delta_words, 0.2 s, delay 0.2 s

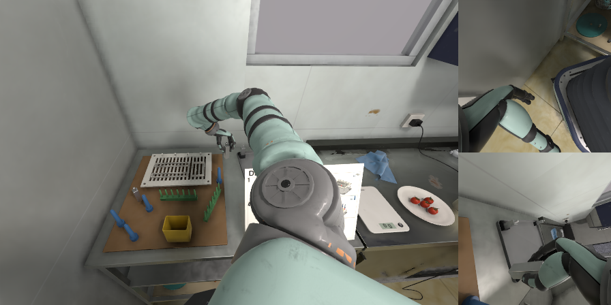R 2 526 619, 17 94 -29, 88 -2 47, 16, tips 12 24 104, 18 52 105, 3 53 105. L -211 958 -281, 69 73 5, 73 -68 -10, 81, tips 13 10 103, 18 -89 104, 3 -90 105. Base. Head -59 40. Camera 1496, 2 66 75, 100 -3 0

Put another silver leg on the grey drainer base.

R right 88 down 15 near 36 cw 13 close 15t501510498i500493498m500497499 L right 0t500500500 B500500500 E501500
